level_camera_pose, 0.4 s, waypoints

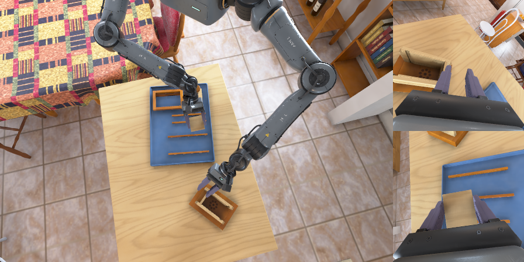R -1 982 351, 19 78 -59, -98 10 -18, 66. L 31 920 39, -61 62 -49, -76 -28 59, 34. Base. Camera 1079, 0 95 30, 100 0 0
R500746338519578441402510482066 L508730260439562451424472559034 B500500500

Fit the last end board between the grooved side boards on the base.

R497734312545558432411524461056 L509721273422560480439436546034
